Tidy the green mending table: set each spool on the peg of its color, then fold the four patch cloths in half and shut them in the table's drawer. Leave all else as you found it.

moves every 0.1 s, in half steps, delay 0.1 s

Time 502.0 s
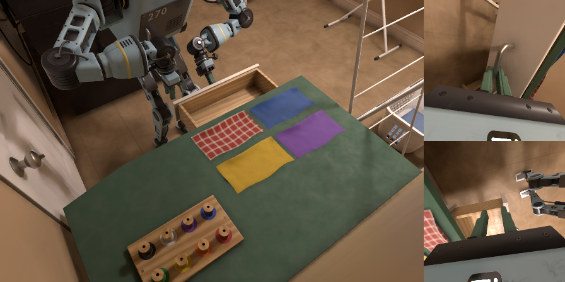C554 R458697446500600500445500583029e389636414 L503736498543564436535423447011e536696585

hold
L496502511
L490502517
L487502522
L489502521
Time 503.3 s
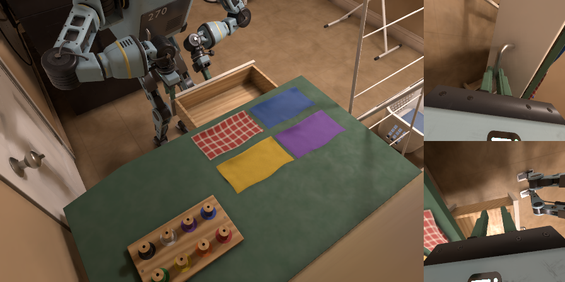C554 R458697446500600500445500583029e389636414 L498736505543564436535423447011e534697589

L499502506
hold
hold
L501502502501502502521
hold
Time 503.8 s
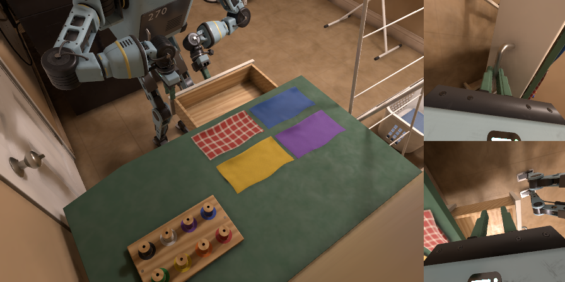C554 R458697446500600500445500583029e389636414 L498736506542564436535423447011e534697590

hold
L499500498502500499500
Le504500492
L500500500500500500500
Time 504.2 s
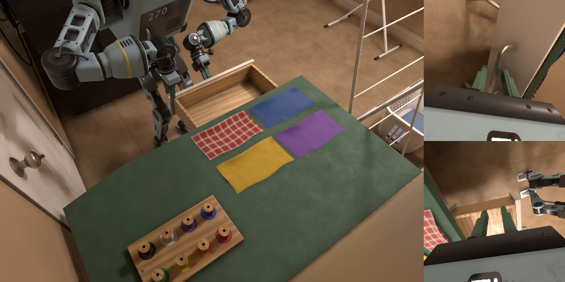C554 R458697446500600500445500583029e389636414 L498736506542564436535424446032e534697590

L502500499
hold
hold
L496496505
L493488510
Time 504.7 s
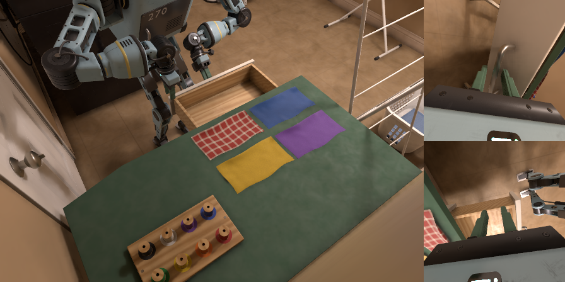C554 R458697446500600500445500583029e389636414 L498736506542564436535423446032e534697590

L489478516501500502500
L487470512505500504500
L489460496514500509500
L495452476522500513500
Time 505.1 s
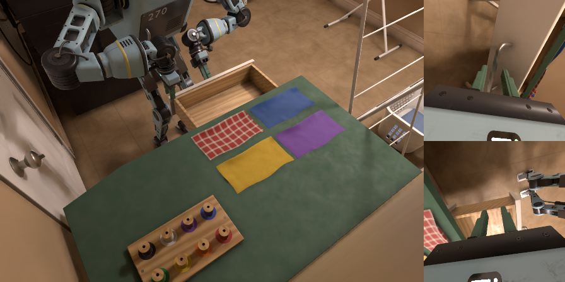C554 R458697446500600500445500583029e389636414 L496732509541566437536425445032e534697591

L497448470525500516500
L496446468526500518500
L498448461528500517500e493502418
L502452453526500515500
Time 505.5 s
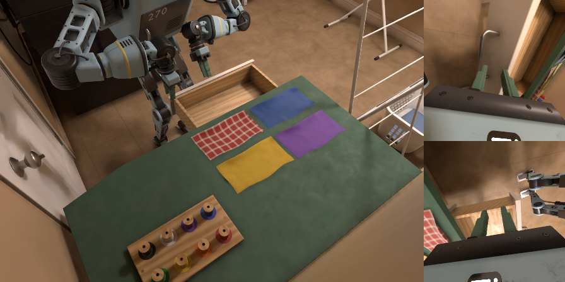C554 R458697446500600500445500583029e389636414 L495721503533580450544440433032e532698579

L505460451524500515500
L504466452521500514500e504478419
L505468451521500514500e540444404
L508462444524500515500e551426399
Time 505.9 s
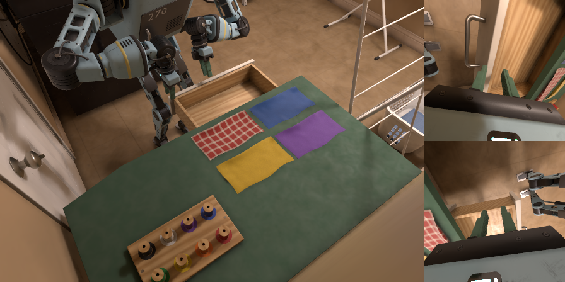C554 R458697446500600500445500583029e389636414 L495712493523591466550459424032e531696561

L510458440525500516500e536426405
L507456437525500516500e520430414
L506458442525500516500e514432426
L503466455520500513500e512438446
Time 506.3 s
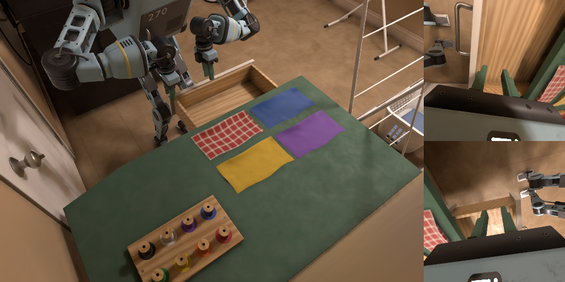C554 R458697446500600500445500583029e389636414 L497704480512598483554479418032e539681540

L503478470512500509500e509456466
L502490486e506478485
L500498497501500502500
hold
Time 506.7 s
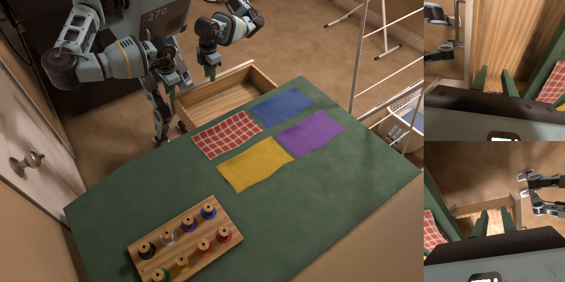C554 R458698446500600500445500583029e389636414 L498698473505600493555491417032e541671532

hold
B503499500
B512498500
B525496501
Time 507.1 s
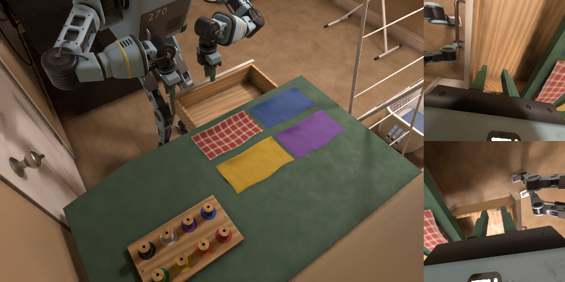C554 R458697446500600499445501583029e389636413 L498698473505600493555491417032e541671532

B538495502
B549493502
B557492502
B560491502
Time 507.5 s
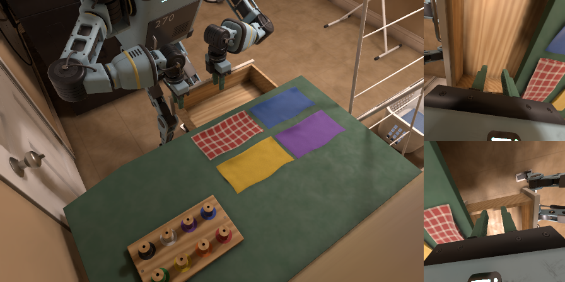C554 R469697431500600499445501583029e398636401 L509698458505600493555491417032e550671520

B558492502
B552492501
B542494501
B530496501
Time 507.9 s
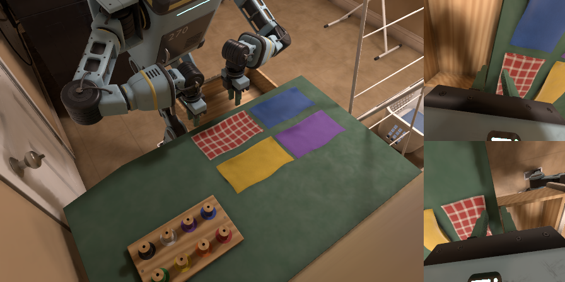C554 R484698410500600500444500583029e413636380 L523699438505600493556491417032e564671500

B516498501
hold
hold
hold
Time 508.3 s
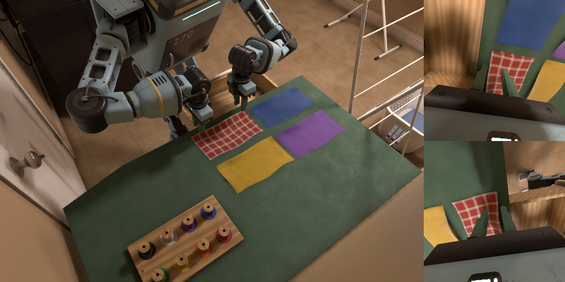C554 R487698406500600500444500583029e418636372 L527699433505600493556491417032e569671493

hold
hold
hold
hold
